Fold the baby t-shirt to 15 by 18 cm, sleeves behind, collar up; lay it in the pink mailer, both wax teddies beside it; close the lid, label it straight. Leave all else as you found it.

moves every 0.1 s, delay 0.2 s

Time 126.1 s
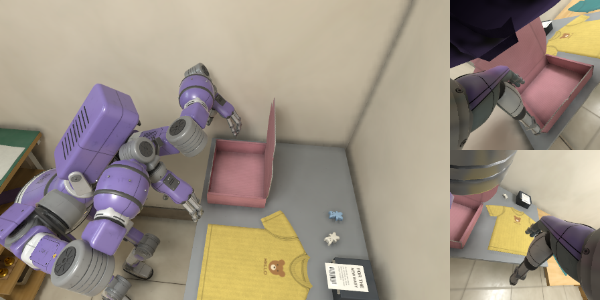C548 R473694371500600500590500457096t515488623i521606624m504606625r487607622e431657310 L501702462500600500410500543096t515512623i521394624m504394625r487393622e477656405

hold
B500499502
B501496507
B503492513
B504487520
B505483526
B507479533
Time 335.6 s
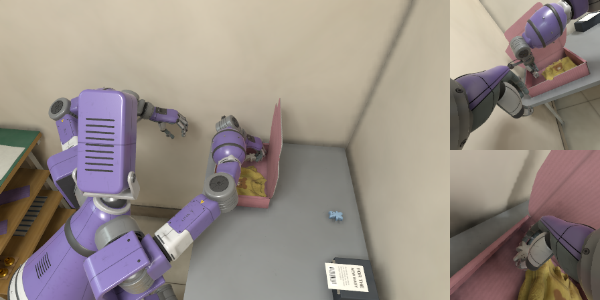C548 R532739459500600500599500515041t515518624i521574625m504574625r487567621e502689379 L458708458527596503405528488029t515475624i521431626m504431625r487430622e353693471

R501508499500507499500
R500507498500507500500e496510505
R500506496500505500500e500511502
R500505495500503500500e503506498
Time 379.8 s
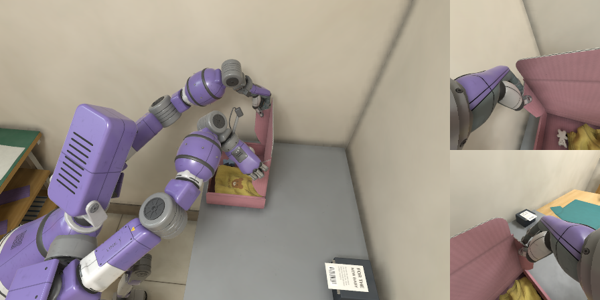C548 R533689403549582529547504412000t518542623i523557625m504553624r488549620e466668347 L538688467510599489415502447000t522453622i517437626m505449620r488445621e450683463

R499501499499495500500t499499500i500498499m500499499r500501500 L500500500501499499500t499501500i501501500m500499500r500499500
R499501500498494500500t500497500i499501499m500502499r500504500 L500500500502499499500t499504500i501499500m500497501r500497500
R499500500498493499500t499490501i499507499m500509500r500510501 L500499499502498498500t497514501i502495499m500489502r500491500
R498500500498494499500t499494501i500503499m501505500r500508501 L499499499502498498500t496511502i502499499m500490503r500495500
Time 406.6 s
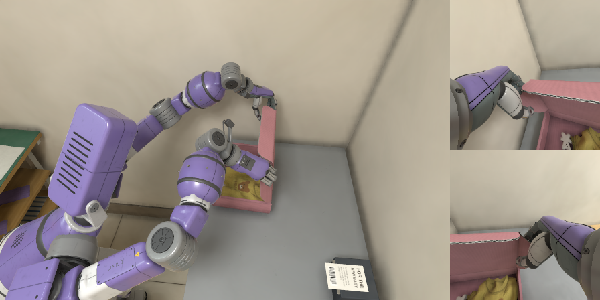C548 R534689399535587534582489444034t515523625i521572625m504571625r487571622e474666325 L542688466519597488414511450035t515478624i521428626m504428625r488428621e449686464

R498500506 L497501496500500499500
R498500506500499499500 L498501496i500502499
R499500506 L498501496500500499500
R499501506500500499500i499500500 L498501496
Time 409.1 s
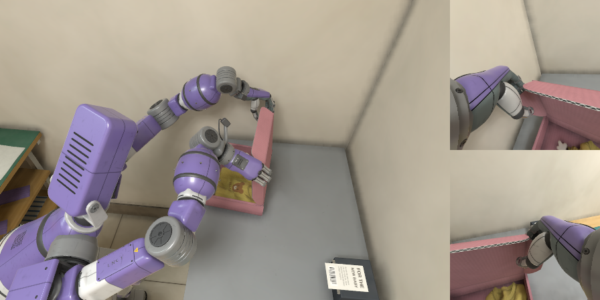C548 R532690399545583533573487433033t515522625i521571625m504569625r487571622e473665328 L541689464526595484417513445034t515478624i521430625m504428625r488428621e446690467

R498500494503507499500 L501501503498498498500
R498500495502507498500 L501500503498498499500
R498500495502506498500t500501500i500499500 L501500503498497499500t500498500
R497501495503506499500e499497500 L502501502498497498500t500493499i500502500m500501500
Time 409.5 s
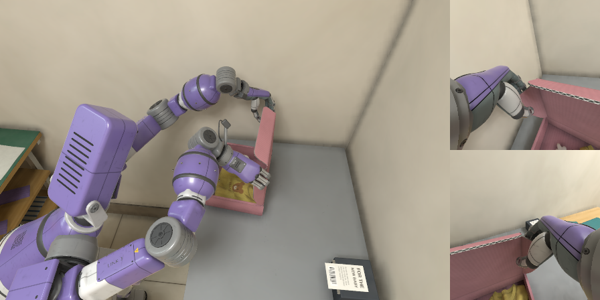C548 R532690397549581532566489426034t515522625i521571625m504571625r487571622e473666328 L541689466529594482419513443034t515478624i521429625m504429625r488428621e446690467

R497501495503507499500 L501501502498498498500t500499500i500500501m500500501
R496500496502506499500 L501501502498498499500t500501500
R495500496502506499500 L501501502498498499500
R495500496503506499500 L501501502498498498500m500500499
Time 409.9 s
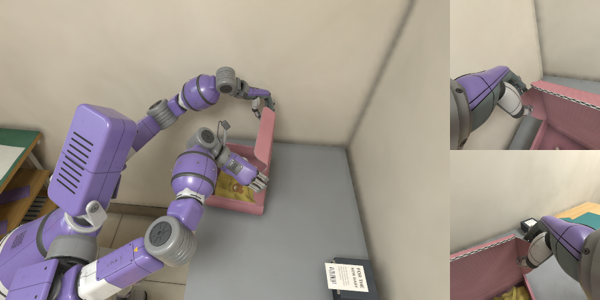C548 R531690395554578530559491420033t515523625i521570625m504571625r487571622e473665328 L542689466531593480422513439030t515474624i521430625m504429626r488429621e445691467

R496500497503506499500 L501500502499498498500
R497501498502505499500 L501500501499498499500
hold
R500500499
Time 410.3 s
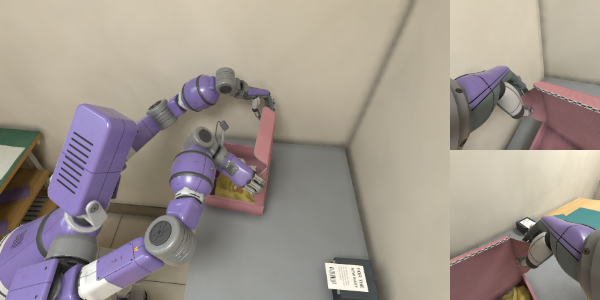C548 R529690393558576529551493415033t515523625i521570625m504571625r487571622e473665329 L543690467534592479424514437032t515477624i521429626m504429625r488429621e445691468

hold
hold
R500500499500500501500t500502500i500499500r500499500 L501500500500500501500i500503499
R501499499500500502500t500505500i500495500m500496500r500495500 L502499499500500502500t500496500i500505499m500504500r500504500
R502499498501500503500 L502498498501501502500
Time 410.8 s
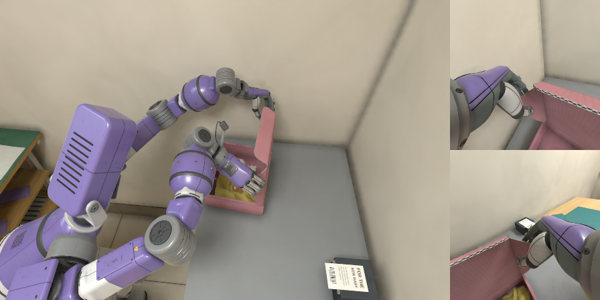C548 R529690393558576528550493414033t515523625i521570625m504571625r487571622e473665329 L543690467534591478424513436032t515477624i521429626m504429625r488429621e445691468

R502499498t500506500i500495500m500496500r500495500 L502499497501501502500t500496500i500504500m500504500r500504500
R502499498500501502500i500496500m500496500r500496500 L502500498501500503500t500496500i500504500m500504500r500504500
R501499499500501503500t500501499i500499500m500498500 L503499498500500503500m500504500r500504500
Rt500507498i500496499m500498500 L502499499i500501500m500501500
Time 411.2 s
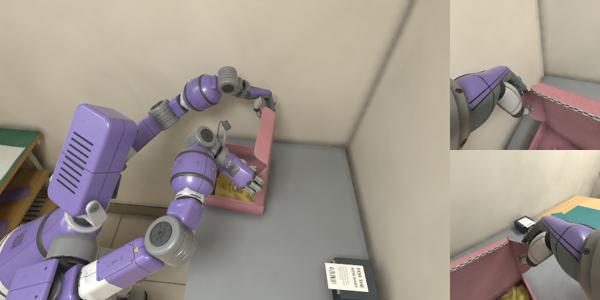C548 R529689392556578529550496414022t515529625i521565625m504567625r487566622e473665329 L543689466531593479423511437023t515473624i521435625m504433625r488433621e447690466

Rt500501500i500499500m500499500 Lt501490497i500505498m500502499
R500500500t500503500i500498500 Lt500499500i500499500m500499500
Rt501508498i500495499m500498499r500495500 Lt500494499i500503500m500502500r500505500
Rt500502500i500496500m500496500 Lt499504502i500498502m500500501r500501500
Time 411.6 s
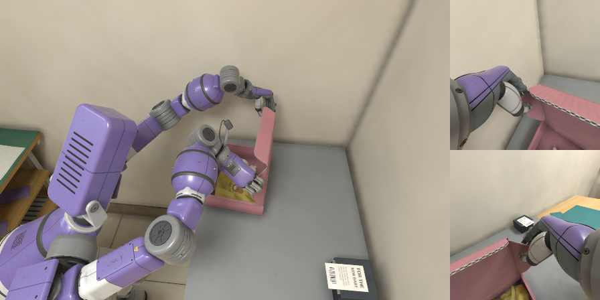C548 R529689392554579528550497413016t515533624i521562625m504564625r487564622e473665329 L544689466529593479423510437014t516466623i521439624m504436624r488436621e449689465

Rt500502501i500496501r500495500 Lt500499501i500503501m500504501r500504500
Ri500498501m500497501r500499500 Lt500499501i500504500m500504500r500504500
Rt500502500i500495500m500496500 Lt500496500i500506500m500505500
Rt500505500i500494500m500495500 Lt500495500i500506500m500505500r500504500
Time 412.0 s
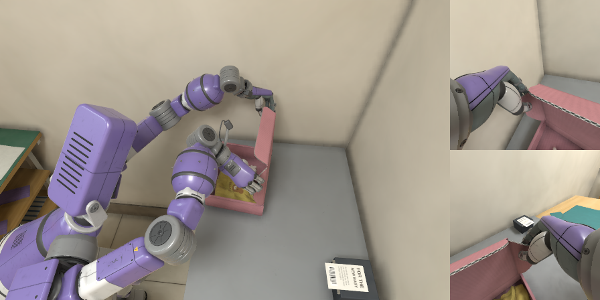C548 R530689392554579528550497413009t515536624i521558626m504561625r487559622e473665329 L544689466529593479423510437013t515467624i521439626m504438626r488439621e448689465

Ri500494500m500495500 Lt500495500i500505500m500505500r500504500
Ri500500499m500495500 Lt500496500i500502500m500505500r500504500
Rt500503498i500495498m500499499r500499500 Lt500495500i500500499m500505500r500505500
Rt501513495i499490496m500497498r500498499 Lt500496499i500504499m500501500r500506500
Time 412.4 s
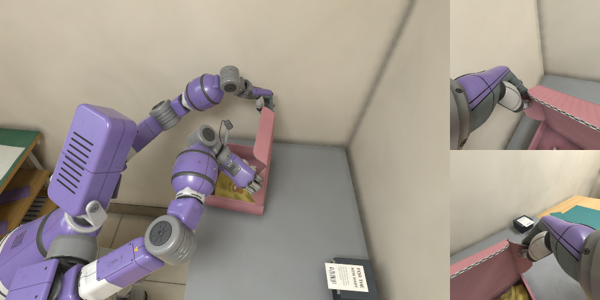C548 R530689392554579528550497413002t515539625i521554626m504556626r487560622e473665329 L544689466529593479423510437002t515461625i521445626m504444625r488445621e448689465

Rt502522490i499485494m501495496r501497499 Lt501487495i499510497m500503498
Rt503524489i498484493m501494497r501496499 Lt502478490i499515494m500506496
Rr500497499 Lt503476488i498516493m500507495
Lt503476489i498517493m501508496
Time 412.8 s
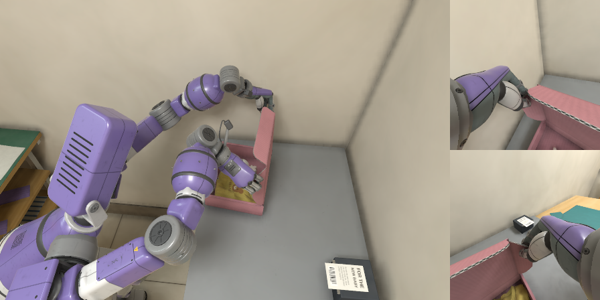C548 R530689392554579528550497413000t515541624i521552626m504555624r488558621e473665329 L544689466529593479423510437000t515459624i521446626m504445626r487451621e448689465

Li499516493r500501500
Rt506523490m500495498
hold
hold
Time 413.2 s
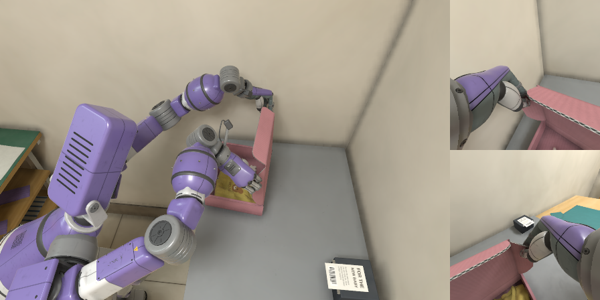C548 R530689392554579528550497413000t513541623i517552625m505555624r487557621e473665329 L544689466529593479423510437000t515459624i521447626m504446625r487452621e448689465

hold
R501501501500499500500
L498500498
R501501503500498500500 L497500496499500500500
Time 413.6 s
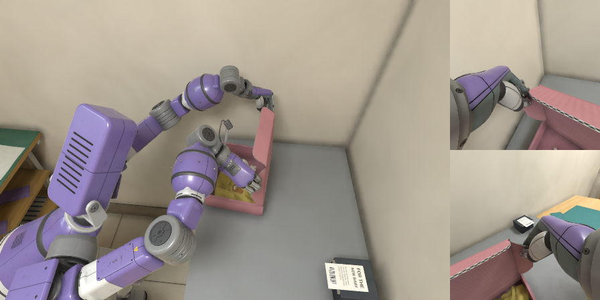C548 R529689392554579528550497413000t513541623i517552625m504555624r487557621e473665329 L544689466529593479423510437000t517459624i526448626m505446625r488452621e448689465

R501501505500497500500i503483493 L496501496498500499500
R501501506500496501500 L496501495498500499500
R501502506500496501500 L495500494498500499500i493518492
R501502507500495500500i503480491m500496498 L496500493498501499500
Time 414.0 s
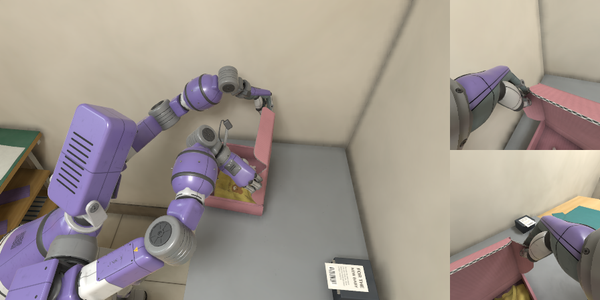C548 R530689393554579530553496415000t514542623i516554626m504555624r487556620e473665329 L543689466530593478424509436000t518459624i526447626m505447625r488452621e448690466

R501502508500495500500 L496501493497501499500
R502502508500495500500i502481492 L496501493m500504498
R501502510500495500500t501521490i499481492m500499499 L497501493497501499500
R501501510500495500500i497482493 L497501492t497477489m500501500
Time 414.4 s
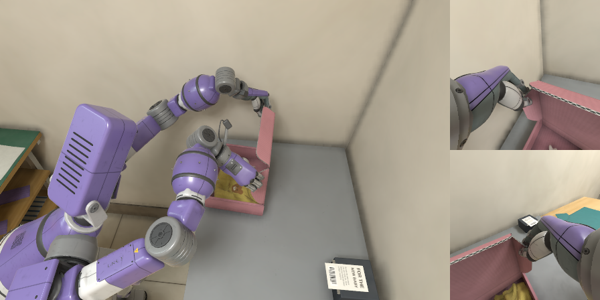C548 R530689394552579532557496418000t518542624i521556627m504553623r487555620e473665328 L541689464531592475425508434000t520459624i526444627m505449624r488452621e446691467

R500501511500494500500t497521490m500501501 L498501491498502499500
R501502510500494500500i501479492 L498501491498502499500i494523490m500499501
R501502511501494500500 L498501491497502499500i494522490m500502498
R501502513501494499500t496519492i496479492m500497499 L498502491497502499500
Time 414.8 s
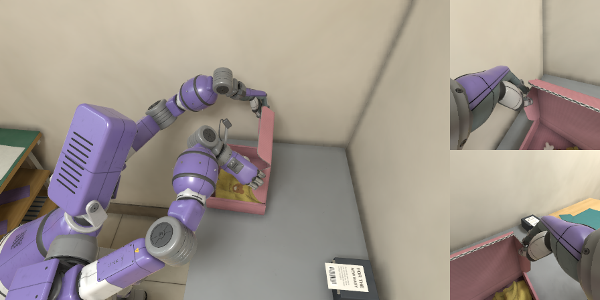C548 R531689396550580534561496421000t519543623i522558627m504553623r487555620e473666329 L539689464533591474426508433000t521459624i525442627m505451623r488452621e444692468

R500502513500494499500t493520491i492482493m500497498 L498503491498503499500t495480491i500524491
R500503512500494500500 L499503490498503499500
R500502510500495500500i497478491
R500502509 Lt493482491m500503499
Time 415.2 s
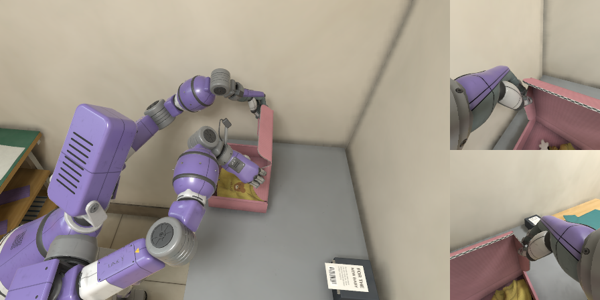C548 R531689398549579536564495424000t519543623i522559628m504552623r487555620e474666329 L538689462536589472426508433000t521456623i518439628m505451623r488452621e442693469

hold
Rt498519491i504475490 Lt491483492i503526490
hold
Rt497516493i504476491
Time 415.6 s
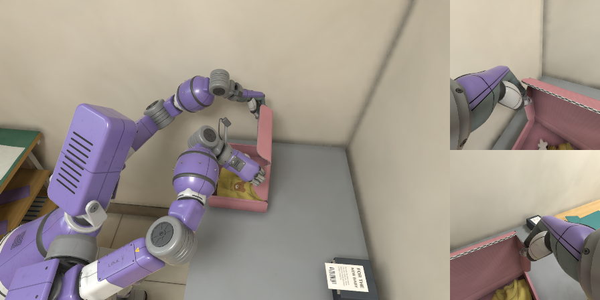C548 R531689399549579537566495425000t516543623i515559627m504554623r487555620e473666329 L538689462536589472427508433000t521456623i517439628m504450623r488452621e442693470

R500503507501499500500t496513494i502478492m500498499 Lt490483492
R499502508501501500500t496511495i502480493
R499503508501502501500t496510496i503481493m500499500e496499508 Lt488483492
R499502509501501500500t494508496i500482493r500501501
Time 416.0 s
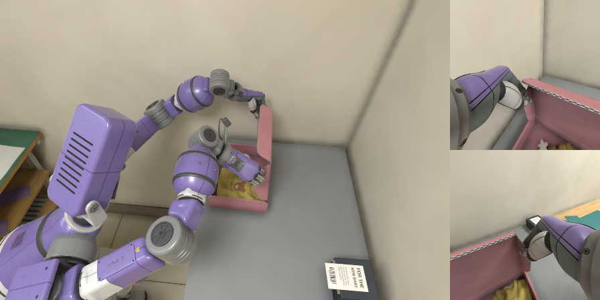C548 R531689399550579536564494424000t517542623i519559628m504553623r487555620e473667329 L538689463536589472427508432000t520456623i518439628m504451623r488452621e442693470

R499502509501501500500t493508497i500483494
R500502509501501500500t493506497
Rm500501500r500499500
R500502507501498500500 Lt488482491i502527489
